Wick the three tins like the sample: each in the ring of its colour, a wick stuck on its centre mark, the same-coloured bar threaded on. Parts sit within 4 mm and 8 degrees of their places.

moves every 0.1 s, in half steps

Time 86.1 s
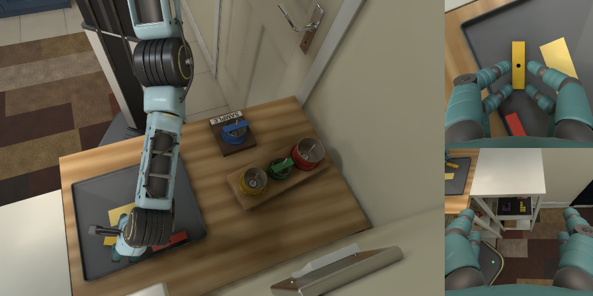C563 R321625340529564429406505465112t519434631i519566631m481566631r481434631e329599449 L456677271457590501503500600021t519519630i519482630m481483630r481518630e480600340

L498524496m500495501r500504501
L497516497
hold
hold
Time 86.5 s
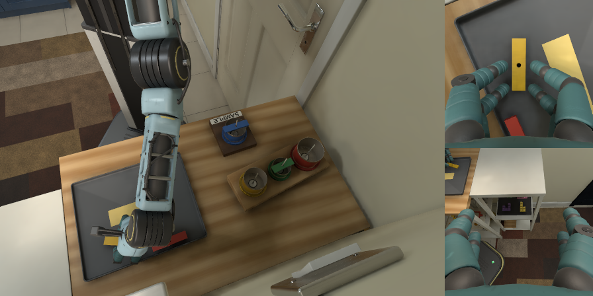C563 R321625340529564429406505465112t519434631i519566631m481566631r481434631e329599449 L456679271457590501503500600027t519522631i519478631m481478631r481522631e479600339

hold
Lm500508500r500492500
Lm500512499r500488499
Lm500512499r500488499
Lm500513498r500488498
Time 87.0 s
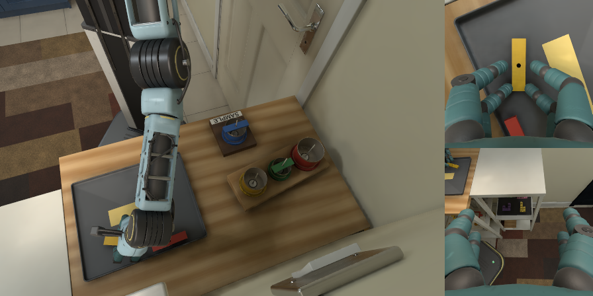C563 R321625340529564429406505465112t519434631i519566631m481566631r481434631e329599449 L456679271458591501503500600028t519522631i519478631m481484632r481516632e479600339

Lm500514496r500487497
Lm500514496r500486496
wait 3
L499488498
L504470500500498500500
L525446511500494500500
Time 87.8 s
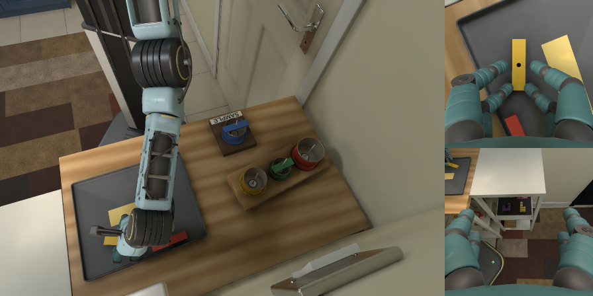C563 R321625340529564429406505465112t519434631i519566631m481566631r481434631e329599449 L456677271458591501503500600028t519522631i519478631m481484633r481516633e480600341

L549430522501490502500
L575426536501484502500
L596428547501482502500
L609436552501480502500
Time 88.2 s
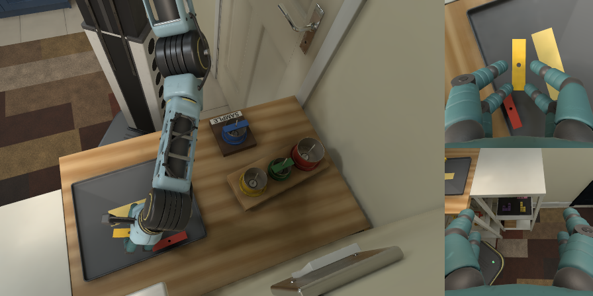C563 R321625340529564429406505465112t519434631i519566631m481566631r481434631e329599449 L466666276457590497495501600028t519522631i519478631m481484633r481516633e490605351

L617442555500480504500
L619450556500478504500
L623454559501478502500
L623458559501478502500
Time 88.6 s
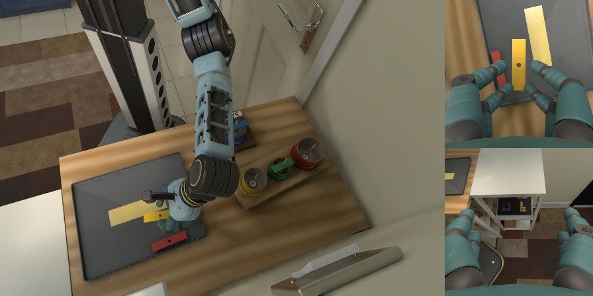C563 R321625340529564429406505465112t519434631i519566631m481566631r481434631e329599449 L485657285456589492483501599028t519522631i519478631m481484633r481516633e502605364

L625462560501478502500
L625466560501478502500
L628470561501478502500
L626474562501478502500
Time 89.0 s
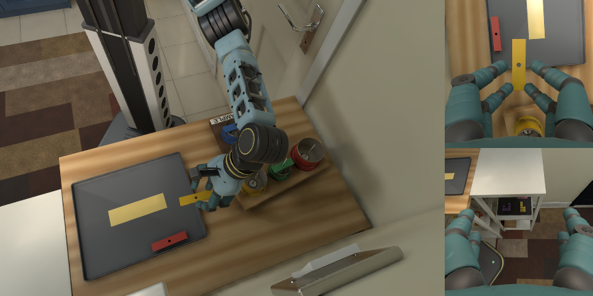C563 R321625340529564429406505465112t519434631i519566631m481566631r481434631e329599449 L506651295456589486471501596028t519522631i519478631m481484633r481516633e509602375

L626478562501478502500
L625482560501478502500
L623488559501480502500
L611496553500482500500
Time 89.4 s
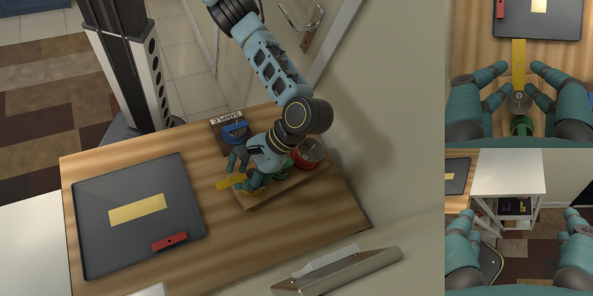C563 R321625340529564429406505465112t519434631i519566631m481566631r481434631e329599449 L526648304457588481460500592028t519522631i519478631m481484633r481516633e514599382

L595506545500486500500
L569516533500490500500
L545522522
L523518512
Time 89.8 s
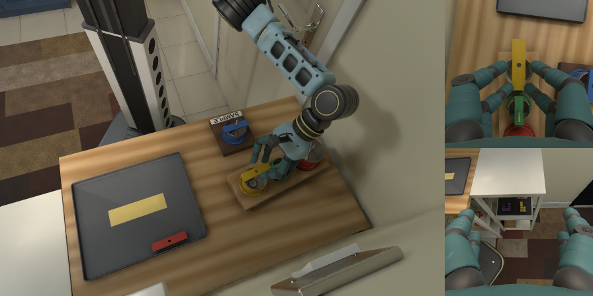C563 R321625340529564429406505465112t519434631i519566631m481566631r481434631e329599449 L540649311457588478454500589028t519522631i519478631m481484633r481516633e517596384

hold
hold
hold
hold
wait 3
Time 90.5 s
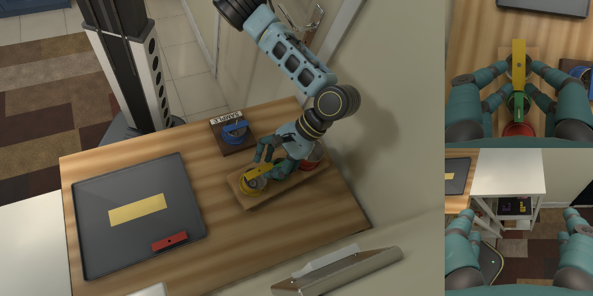C563 R321625340529564429406505465112t519434631i519566631m481566631r481434631e329599449 L541650311457588478454500589028t519522631i519478631m481484633r481516633e517596384

L496500500
hold
L496500500
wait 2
L495514498501498497500
L495530498502498495500
L495544498
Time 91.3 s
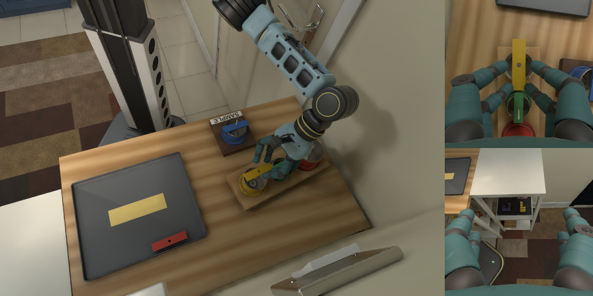C563 R321625340529564429406505465112t519434631i519566631m481566631r481434631e329599449 L541652311458588478453500588028t519522631i519478631m481484633r481516633e516597384

L496550500
L497548499
L497544499
L497534499
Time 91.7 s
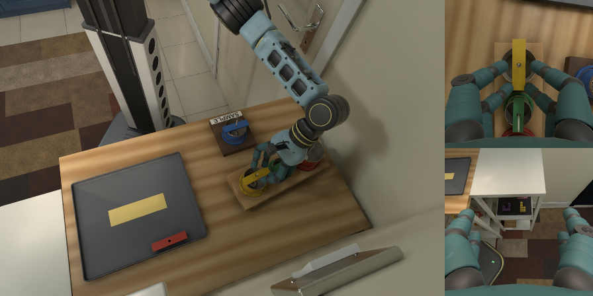C563 R321625340529564429406505465112t519434631i519566631m481566631r481434631e329599449 L541660311459589478453500588028t519522631i519478631m481484633r481516633e515598382

L496526500
hold
hold
L497502499
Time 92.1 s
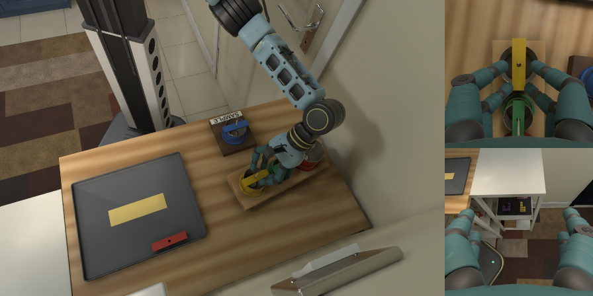C563 R321625340529564429406505465112t519434631i519566631m481566631r481434631e329599449 L541663311459589478453500588028t519522631i519478631m481484633r481515633e515598381

hold
hold
Lm500510497r500490497
L497500499m500504499r500496499
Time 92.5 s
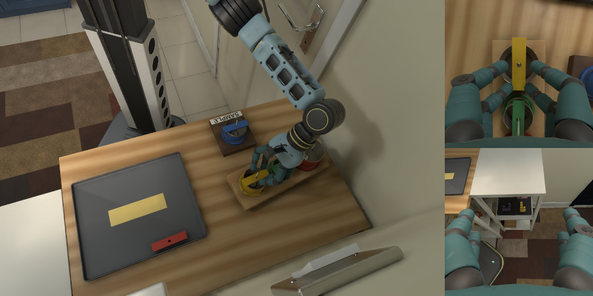C563 R321625340529564429406505465112t519434631i519566631m481566631r481434631e329599449 L541663311460589478453500588028t519522631i519478631m481484633r481516633e515598381

L497498499t500501500i500499500m500499500r500501500
L497494499t500504500i500496500m500497500r500503500
L496482500t500505500i500495500m500495499r500505499
L492468497t500501500i500499500
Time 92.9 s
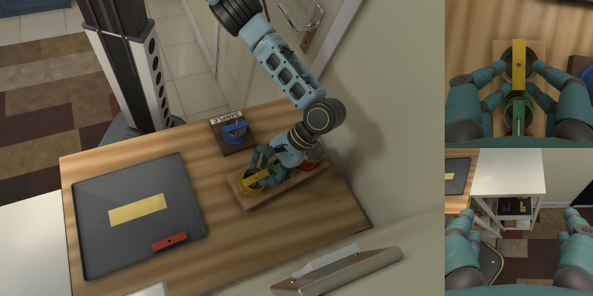C563 R321625340529564429406505465112t519434631i519566631m481566631r481434631e329599449 L541662311460589478453500588034t519526631i519475631m481481633r481519633e515598382

L483448490m500492499r500508499
L469436479502502499500m500494499r500505499
L443440460502504499500m500497499r500503499
L419458442502506499500m500500499
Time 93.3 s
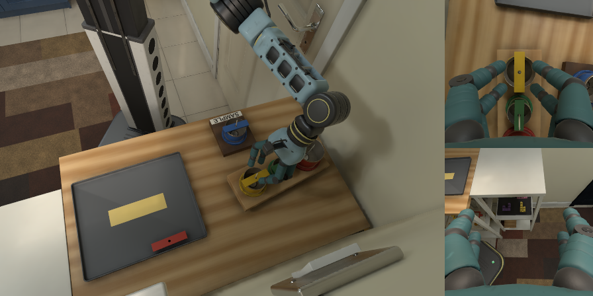C563 R321625340529564429406505465112t519434631i519566631m481566631r481434631e329599449 L537653309460589479454500589033t519525631i519476631m481475632r481525632e515598383

L400486429500506500500
L389508423500506500500r500499500
L384526418499506498500
L384540418501506497500
